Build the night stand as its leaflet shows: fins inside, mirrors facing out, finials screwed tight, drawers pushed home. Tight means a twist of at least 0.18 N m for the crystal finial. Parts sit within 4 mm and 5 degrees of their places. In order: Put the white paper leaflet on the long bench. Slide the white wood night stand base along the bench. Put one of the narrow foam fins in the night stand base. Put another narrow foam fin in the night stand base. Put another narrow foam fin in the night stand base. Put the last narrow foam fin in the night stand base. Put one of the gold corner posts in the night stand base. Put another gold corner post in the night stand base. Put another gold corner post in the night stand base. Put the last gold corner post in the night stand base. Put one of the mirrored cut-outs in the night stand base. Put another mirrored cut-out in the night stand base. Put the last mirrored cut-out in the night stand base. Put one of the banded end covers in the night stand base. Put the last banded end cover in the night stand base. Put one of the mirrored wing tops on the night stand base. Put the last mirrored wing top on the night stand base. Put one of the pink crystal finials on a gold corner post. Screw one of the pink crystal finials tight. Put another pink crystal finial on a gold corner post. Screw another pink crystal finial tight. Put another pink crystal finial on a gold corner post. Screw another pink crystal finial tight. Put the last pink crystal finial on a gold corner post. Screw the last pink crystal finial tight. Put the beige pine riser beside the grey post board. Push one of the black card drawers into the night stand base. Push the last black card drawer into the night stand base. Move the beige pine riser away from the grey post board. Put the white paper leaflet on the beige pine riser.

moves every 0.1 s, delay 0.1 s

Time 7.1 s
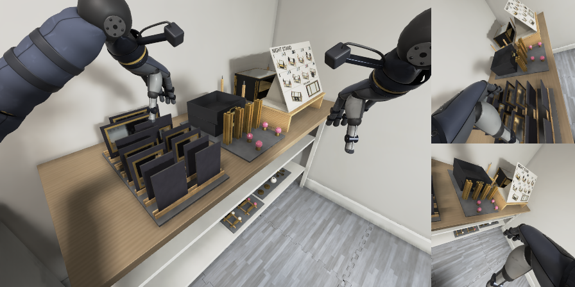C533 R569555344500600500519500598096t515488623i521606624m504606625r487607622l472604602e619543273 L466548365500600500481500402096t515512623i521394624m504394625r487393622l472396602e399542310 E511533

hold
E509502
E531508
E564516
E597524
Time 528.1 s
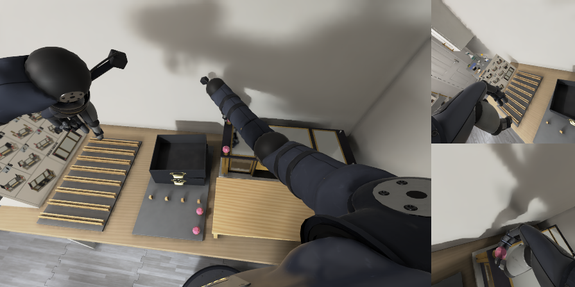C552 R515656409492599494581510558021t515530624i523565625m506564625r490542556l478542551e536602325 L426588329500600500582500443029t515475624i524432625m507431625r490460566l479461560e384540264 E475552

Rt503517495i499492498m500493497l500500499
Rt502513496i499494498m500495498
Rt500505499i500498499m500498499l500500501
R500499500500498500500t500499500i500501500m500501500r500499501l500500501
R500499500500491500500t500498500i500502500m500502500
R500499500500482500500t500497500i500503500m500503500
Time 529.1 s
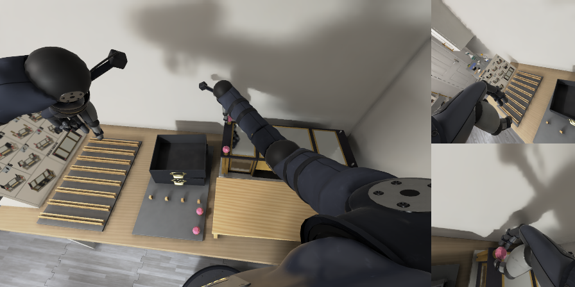C552 R515656408496599490538511592033t515523624i523572625m506571625r490541558l478540553e551608320 L426588329500600500582500443029t515475624i524432625m507431625r490460566l479461560e384540264 E475552

R500500500500447501500
R499500500500447501500r500500502
R499500500500449501500r500500502l500500502
R500500500500451501500r500500502e511480514
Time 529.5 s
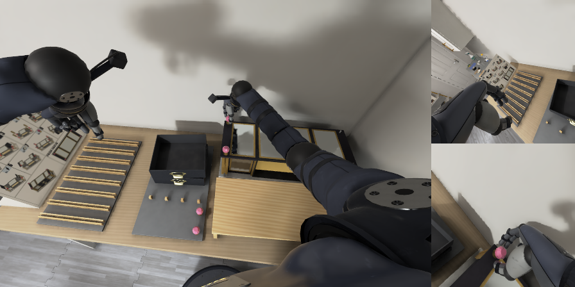C552 R515656408505599490462511592036t515522624i523572625m506572625r490540563l479539557e561605322 L426588329500600500582500443029t515475624i524432625m507431625r490460566l479461560e384540264 E475552

R501499500500452501500r500500502l500500502
R501499501500453501500
R499499500500460501500t500508500i500492500m500491500
R499499500500472501500t500503500i500499500m500499500
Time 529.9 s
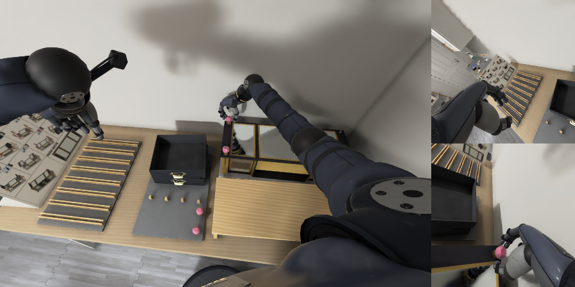C552 R515657409509599494416511553036t515522624i523572625m506572625r490540565l478539559e559598328 L426589329500600500582500443029t515475624i524432625m507431625r490460566l479461560e383540264 E475552

R500500499500485500500t501513497i500495499m500494498r500501499l501500499
Rt500503500i500496500m500495500r500500501l501500501
R501500500500504500500t500497501i500497501m500496501l500500501
R500500500500513500500t500501500i500501500m501500500r500500501
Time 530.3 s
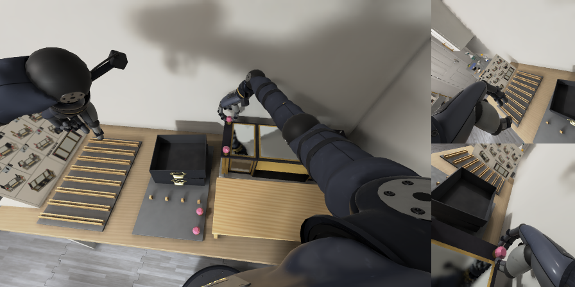C552 R515656409510599497405511529023t515529623i523567625m506567625r490540565l479539559e554593331 L426589329500600500582500443029t515475624i524432625m507431625r490460566l479461560e384540264 E475552

R501500500500525500500t502516495i499496498m500496497r500500498l500500498
R501500500500538500500t503527491i499489496m500489495r500500497
R500500500500545500500t502519494i499491497m499491496l501501497e515523481
R500499500500547500500t502520493i499489497m499489496r500500497l501501497
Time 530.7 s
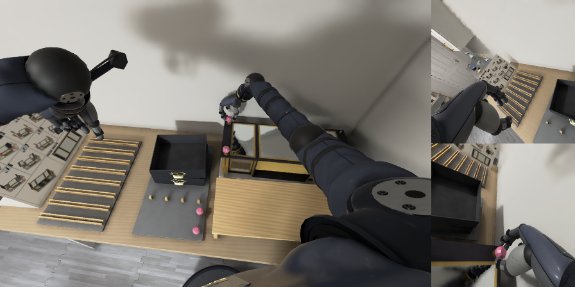C552 R515657409509599493421511560021t515530623i524566625m506566624r490540564l479539558e561599326 L426589329500600500582500443029t515475624i524432625m507431625r490460566l479461560e384540264 E475552

R499499500500548500500t502523491i498487496m499487495r500500497
R499499500500550500500t503526490i498485496m500486495r500500497l500500498
R500499500500552500500t503527489r500500497l500500498
R500499500500553500500l500500498
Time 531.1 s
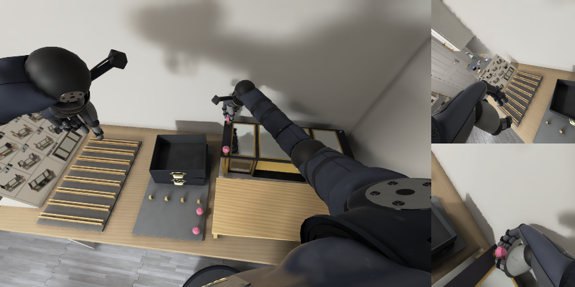C552 R515656408502599489479511597020t515531623i524565625m506565624r491540561l479540555e560606321 L426588329500600499582500443029t515475624i524432625m507431625r490460566l479461560e384540264 E475552

R500499500500553499500t504526490i497487496r499501497l500501498
R500499500500553499500
R500499500499549499500t503524491i498488496m499489495l500501498
R500499500499536499500t503524491r500501499
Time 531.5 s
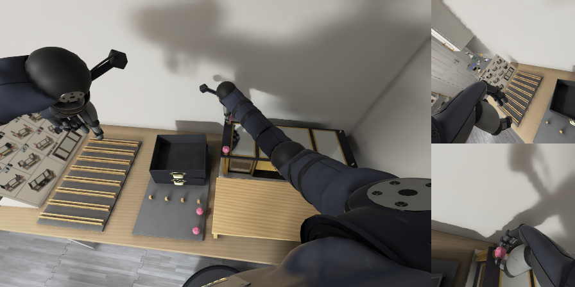C552 R515656409493599492560510579020t515530624i523565625m506564625r490541558l479541552e542605323 L426588329500600500582500443029t515475624i524432625m507431625r490460566l479461560e384540264 E475552

R500499500500522499500t503523492i498489497m500490496l500501499
R500499500500510500500r500501499
Rt503522492r500501499
R500499500499500500500r500501499
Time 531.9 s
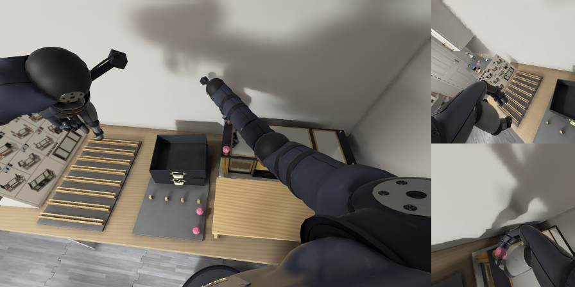C552 R515656409492599494580510559020t515530624i523565625m506565625r490542556l478542551e537602325 L426588329500600500582500443029t515475624i524432625m507431625r490460566l479461560e384540264 E475552

Rt503521492i499490496m499491496r500501499
Rt502512496i499494498m500495498
Rt500503500i500499500m500499500r500499500
R500499500500497500500t500499500i500501500m501501500
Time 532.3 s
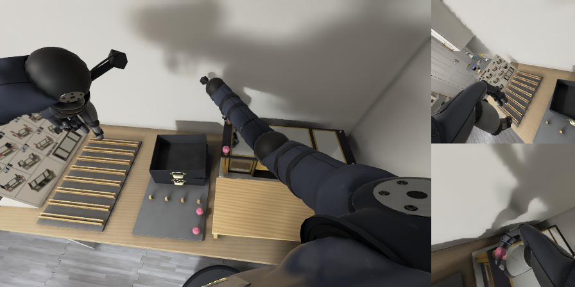C552 R515656409492599494580510559021t514530624i524565625m506565625r490543556l478542551e536602325 L426588329500600500582500443029t515475624i524432625m507431625r490460566l479461560e384540264 E475552

R500499500500490500500t500498500i500502500m500502500
R500500500500480500500t500497500i500503500m500503500
R500500500500465500500t500494500i500505500m500505500r500500501l500500501
R500501499499453501500t500494500m500505500r500499502l501498503
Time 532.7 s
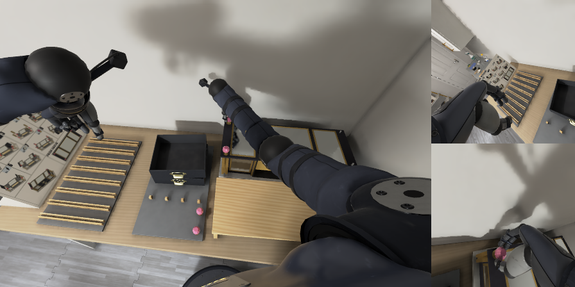C552 R515656409494599492565510575027t514526624i524568625m506568625r490542556l478542551e540604323 L426588329500600500582500443029t515475624i524432625m507431625r490460566l479461560e384540264 E475552

R501500499500448501500m500503500r500499505l501497504e543508493
R501500500500447501500l500499504
R500500500500447500500t501500500l500499503
R499500500500448501500r500501504
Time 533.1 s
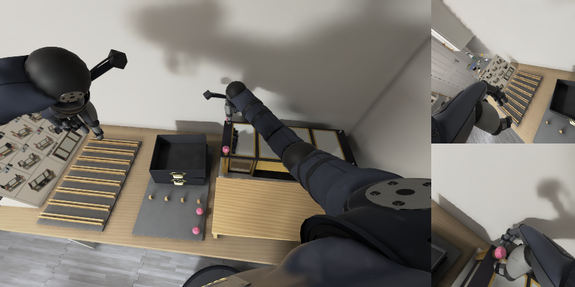C552 R515656409502599489486511598036t514521624i524572625m506572625r490541561l478540556e558607321 L426588329500600500582500443029t515475624i524432625m507431625r490460566l479461560e383540264 E475552

R499500500500450501500l500500502
R500500500500452501500
R501500499500453501500r500500502l500500502
R501499500500454501500t500501500i500498500m500498500r500499502l501500502
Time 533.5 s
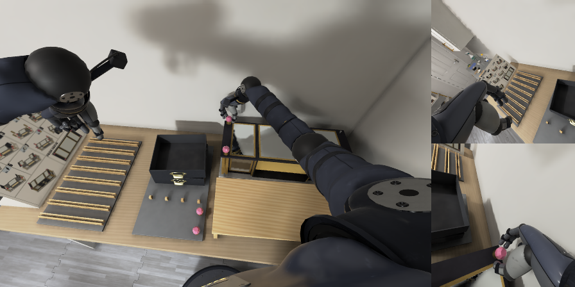C552 R515656409509599493424511564036t515522624i524572625m506572625r490541565l478539558e561600326 L426588329500600500582500443029t515475624i524432625m507431625r490460566l479461560e384540264 E475552

R500499500500462501500t500510500i500490500m500489500
R499499500500474501500t500505500i500498500m500498500r500499500
R499500499499487500500t500499500i500499500m500499500
Rt500503499i499497499m500497499
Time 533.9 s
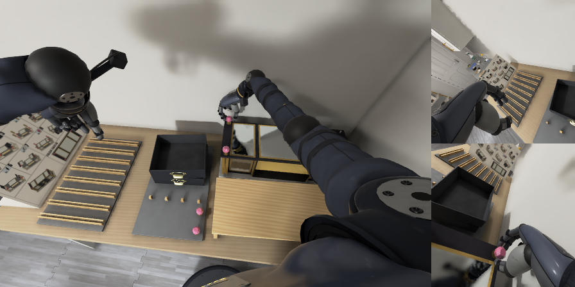C552 R515656409510599496405511529027t515526624i524568625m506568625r490540566l479539560e554593332 L426588329500600500582500443029t515475624i524432625m507431625r490460566l479461560e384540264 E475552

R501500500500506500500t501516496i499490498m500490497r500500498l500500498
R501500500500515500500t503528491i498485496m499485495r500500497
R501500500500528500500t503530489i498485496m499485494l501500497
R501500500500540500500t503524492i498488497m499487495r500500497
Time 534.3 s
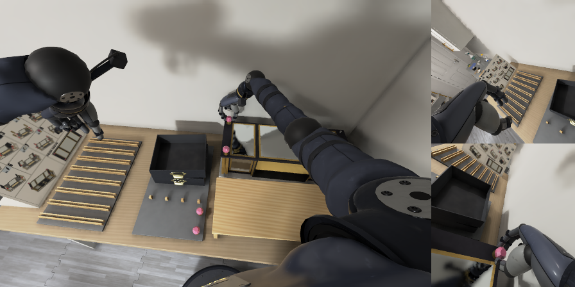C552 R515656409509599494413511549020t515529624i524564625m506565625r491540563l479539557e558597328 L426588329500600500582500443029t515475624i524432625m507431625r490460566l479461560e384540264 E475552

R501500500501546500500t502520494i499490497m500489496r500500497l501500498
R501500500500548499500t502522492i498489496m500488495l500500498
R501500500500549500500t503524492i498488496m500487495r500500497l500500498
R500500500500551500500t503523492l500500498
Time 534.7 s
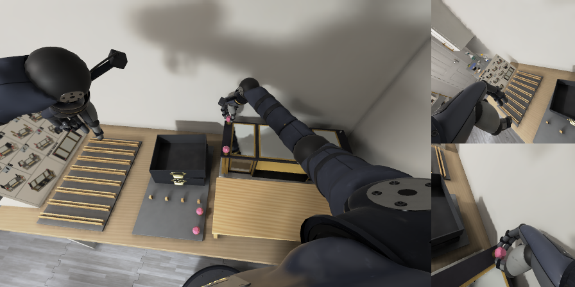C552 R515656409504599490465511593020t515529624i524564625m506565625r491540560l479540555e562605322 L426588329500600499582500443029t515475624i524432625m507431625r490460566l479461560e384540264 E475552

R500500500500552500500i498489496r499501497l500501498
R500500500500553500500t502521493m499488495l500501498
R500500499499553499500
R500500500499553499500
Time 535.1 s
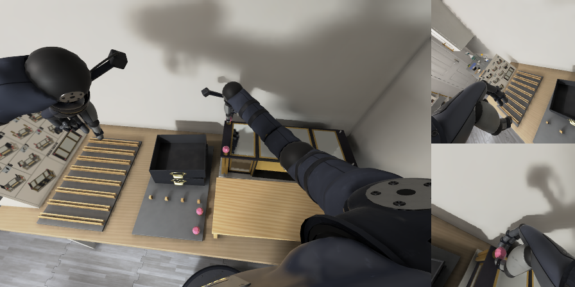C552 R515656409496599490531510595020t515529624i523564625m506565625r490540557l479541552e554608321 L426588329500600500582500443029t515475624i524432625m507431625r490460566l479461560e384540264 E475552

R500500499500546499500i499489497m500488495r500502499l500501499
R500499499500533499500
R500499499499519500500
R500500499499508500500
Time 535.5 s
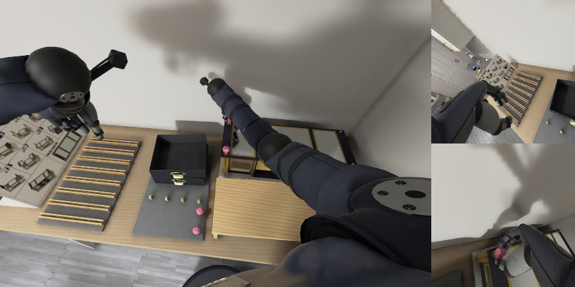C552 R515656409492599494579510560020t515529624i524563625m506565625r490542556l478542551e538602325 L426588329500600500582500443029t515475624i524432625m507431625r490460566l479461560e384540264 E475552

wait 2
Rt503520493i498490497m500489496r500501499
Rt501512497i499495499m500494498r500501500
R500500499500499500500t500501500i500499500m500499500r500499500
R500500499500496500500t500499500i500501500m500501500r500499500
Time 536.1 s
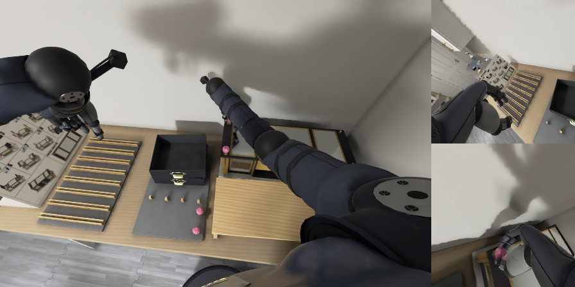C552 R515656409492599494580511559021t515529624i524564625m506565625r490543556l478542551e537602325 L426588329500600500582500443029t515475624i524432625m507431625r490460566l479461560e384540264 E475552

R500500499500489500500t500498500i500502500m500502500
R500500500500477500500t500497500i500503500m500503500
R500500500500462500500t500494500i500506500m500506500r500500502l500499501
R500500500500451501500i499506500r500497503l501498503
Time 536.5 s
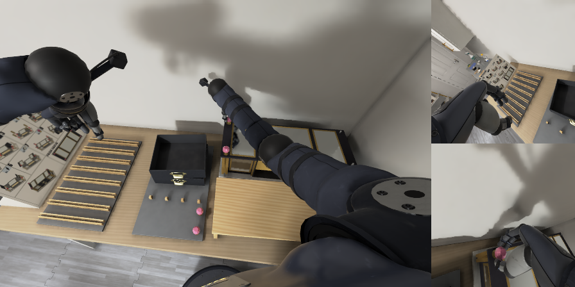C552 R515656409494599492563510577028t515526624i524568626m506568626r490542556l478542551e545606322 L426588329500600500582500443029t515475624i524432625m507431625r490460566l479461560e384540264 E475552

R500500500500448501500i499504500r500499506l501498506e541505494
R500499500500448501500t500499500r500499504l500500504
R500499500500447501500r500499503l500500502
R500500501500448501500r500500502l500500502
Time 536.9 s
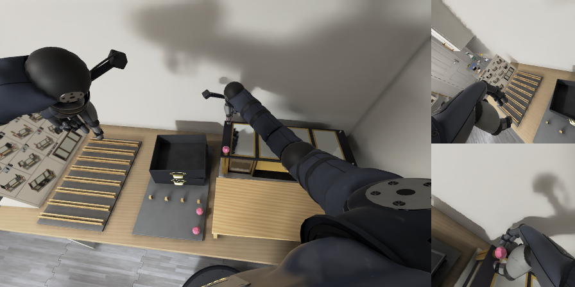C552 R515657408501599489492511599037t515521624i524573626m506573626r490540562l478540556e559607321 L426588329500600500582500443029t515475624i524432625m507431625r490460566l479461560e383540264 E475552

R500499501500450501500r500500502
R500499501500452501500r500500502l500500502
R500499501500452501500r500500502
R500498501500454501500t500504500i500495500m500495500r500501502l501499501
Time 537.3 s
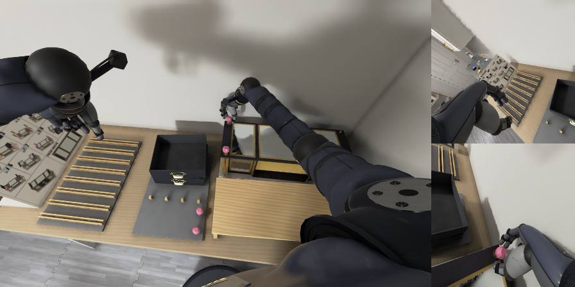C552 R515657409509599492428512568037t515521624i523573626m506573626r490539564l478540559e560599327 L426589329500600500582500443029t515475624i524432625m507431625r490460566l479461560e384540264 E475552

R499498500500465501500t500511500i500489500m500489500
R499499500500477501500t501508499i500496499m500496499r500501500
R500500499500489500500t500501500i500497499m500497499
R501500499500498500500t500506499i500494499m500496499
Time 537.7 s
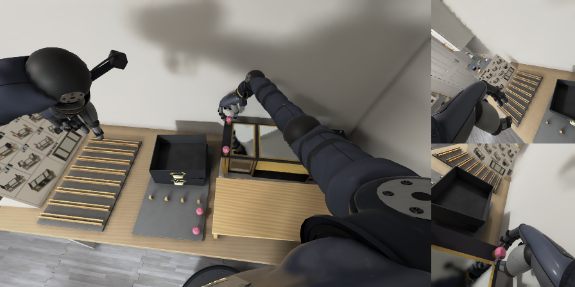C552 R515656409510599496405511529024t516528624i524567625m506566625r490541566l479539559e554592332 L426589329500600500582500443029t515475624i524432625m507431625r490460566l479461560e384540264 E475552

R501500500501508500500t501518495i499488498m500489497r500500498l500501498
R501500500500517500500t503530489i498484495m500485494r500500497l500500497
R500500499500530500500t503530488i497484495l501500497e517524483
R501500500500542500500t503526490i497487495m499487494r499500497l501500497
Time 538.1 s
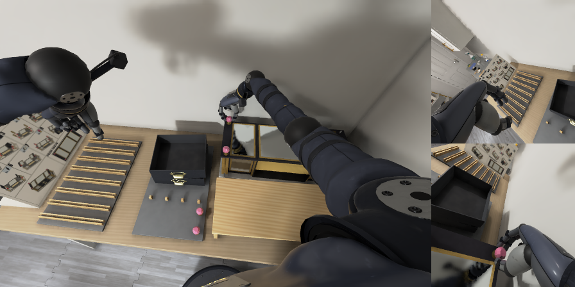C552 R515656409509599495411511545020t515529624i525564625m507564625r491541563l479539557e558598328 L426589329500600500582500443029t515475624i524432625m507431625r490460566l479461560e384540264 E475552

R501500500500547500500t503524491i497488496m499488495r499500497e510525480
R501500500500549499500t503521493i498489497m499489496l500500498
R500500500500551499500t502519494m500490496r500501497l500500498
R500500500500552500500l500500498
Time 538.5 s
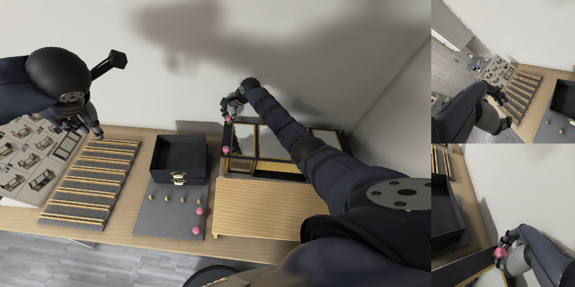C552 R515656409504599490461511591020t515530624i524565626m506564625r490540560l479539554e560607321 L426588329500600500582500443029t515475624i524432625m507431625r490460566l479461560e384540264 E475552

R500500500500552500500t502518494i498490496m500491496r500501497l500501498
R500500499500552499500t502517495i498491497
R500500499499553499500m500492497r500501498l500501499
R500499500499553499500t501518494i498490497m500491496l500501499
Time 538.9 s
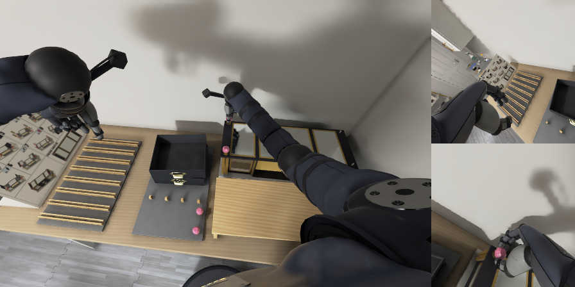C552 R515656409497599490526510596020t515529624i524564625m506564625r490541557l479540552e551609320 L426588329500600500582500443029t515475624i524432625m507431625r490460566l479461560e384540264 E475552

R499499499500542499500
R499499499500528499500
R499499499499515500500t503520493r500501499l500501500
hold
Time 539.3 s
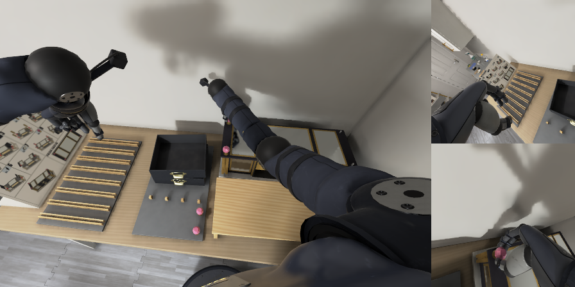C552 R515656409492599494578510561020t514529624i524564625m506564625r490542556l478541551e536603324 L426588329500600500582500443029t515475624i524432625m507431625r490460566l479461560e384540264 E475552

Rt503521493i498489497m499489496
R500499500500500500500
Rt502519494i498489497m500490496
Rt501509498i499495499m500496499
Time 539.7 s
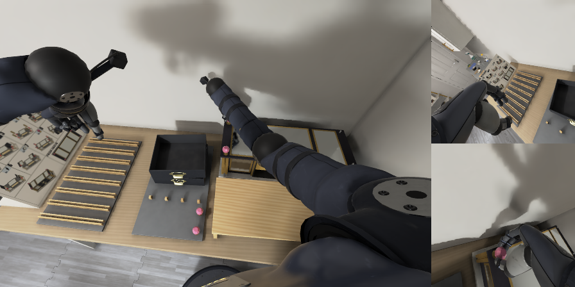C552 R515656409492599494580510560020t515529624i524564625m506564625r490543556l478542551e535602324 L426588329500600500582500443029t515475624i524432625m507431625r490460566l479461560e384540264 E475552

R500499500500499500500t500499500i500501500m501501500
R499499500500493500500t500498500i500502500m500502500
R499499500500486500500t500498500i500503500m500503500
R500500500500473500500t500497500i500504500m500504500
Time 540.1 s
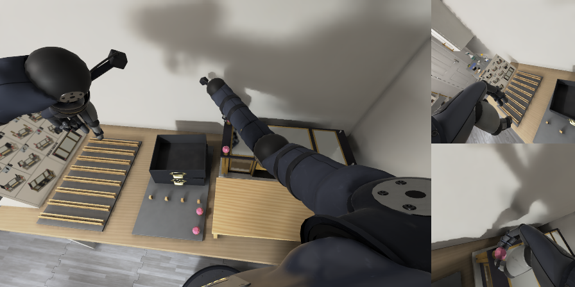C552 R515656409492599493575510565025t515527624i524566626m506566625r490543556l478542551e536603324 L426588329500600500582500443029t515475624i524432625m507431625r490460566l479461560e384540264 E475552

R500500500499458500500t500495500i500506500m500506500r500499502l500499501e535514491
R500501499499450500500r500498506l501498505
R501500499500448501500r500499505l500499503
R501500499500448501500r500499503l501499505
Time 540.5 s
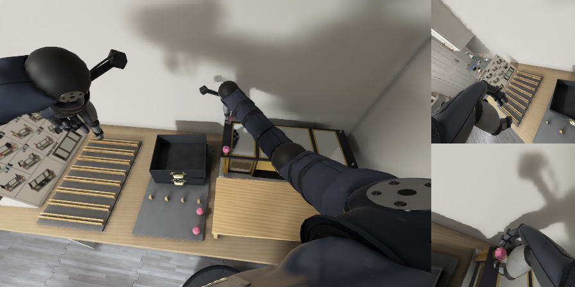C552 R515656409498599489524511597035t515522624i524572626m506572625r490541560l478540554e549608320 L426588329500600500582500443029t515475624i524432625m507431625r490460566l479461560e384540264 E475552

R500500500500448501500r500498504l501499504
R499500500500448501500l501499504
R500500500500449501500
R500499500500451501500r500500502e503478517
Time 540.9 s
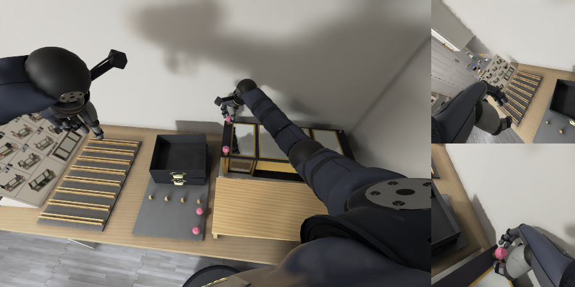C552 R515656409507599491442511581036t515522624i524573626m506573625r490539564l479539559e561604323 L426588329500600500582500443029t515475624i524432625m507431625r490460566l479461560e384540264 E475552

R501500500500452501500
R501499500500458501500t500507500i500491500m501492500r500501501
R499499500499470501500t500502500i500497500m500498500
R499499500499482500500t501512497i499493498m500494498r500501499l500500499
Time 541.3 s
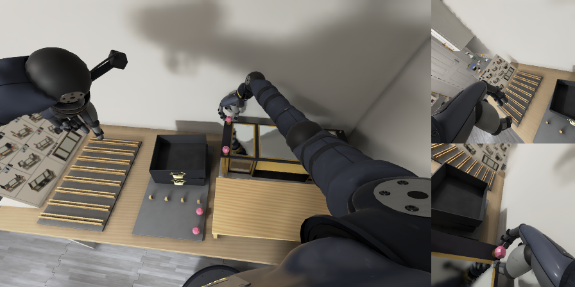C552 R515656409510599496408511538029t515525624i524568626m506569626r490540566l479539559e557597329 L426589329500600500582500443029t515475624i524432625m507431625r490460566l479461560e384540264 E475552

R500500500500493500500t500503501i500494500m500494500r500500501l500500501
R500500499500503500500t500497501i500496500m500496500r500500501
R501500499500511500500t500503500i500499500m500500499
R501501499500522500500t502518494i499495497m500495497r500500497l500500498
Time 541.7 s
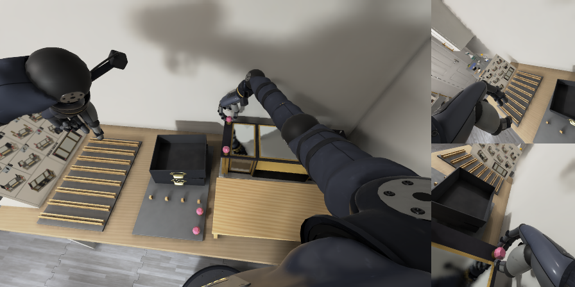C552 R515656409510599496407511535025t515526625i524565626m506566625r490540566l479539560e555594331 L426589329500600500582500443029t515475624i524432625m507431625r490460566l479461560e384540264 E475552

R501500500500536500500t503527490i498489496m499489495l501500497
R501500500500545500500t503527489i498487495m499487495r500500497e516525480
R500499500500548500500t503528489i498484495m499485494r500500497l501501497
R500499500500549500500m500485494
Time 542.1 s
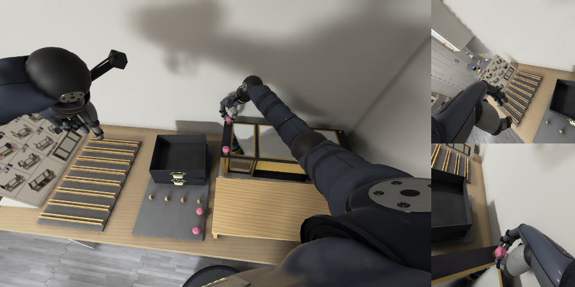C552 R515656409506599491443511582019t515531623i524565625m505565624r491540563l479539557e561604323 L426588329500600500582500443029t515475624i524432625m507431625r490460566l479461560e384540264 E475552

R500499501500551500500i497484495r500500497l500500498
R500499500500554500500t504526490i497486495m500487495r500500497l500500498
R500499500500555499500
R500499500500556499500t504524491i498487496m500488495r499501497l500501498
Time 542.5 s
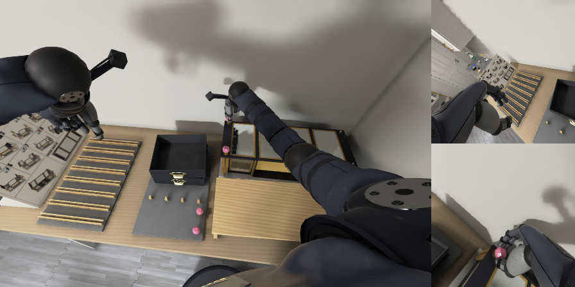C552 R515656409498599489517511598019t514530624i524564625m506564624r491540559l479540554e554608320 L426588329500600500582500443029t515475624i524432625m507431625r490460566l479461560e384540264 E475552

R500499500500556499500t504523492i498488496m500489496l500501498
R500499500500555499500
R499499500499543499500t504522492r500501499l500501499
R499499500499528499500i497489497m500490496l500501499
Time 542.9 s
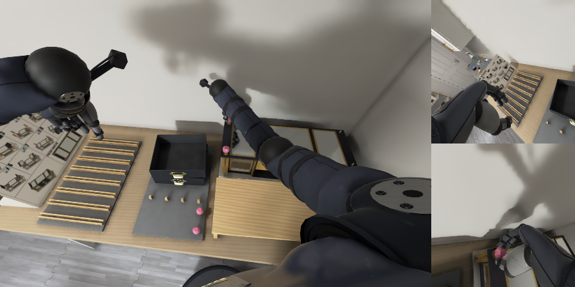C552 R515656409492599494579510560020t514530624i525563625m506564625r490541557l478541552e536602324 L426588329500600500582500443029t515475624i524432625m507431625r490460566l479461560e384540264 E475552

R500499500499514500500t504521493r500502499
hold
hold
R499499500500500500500t504515495i499492497m500493497
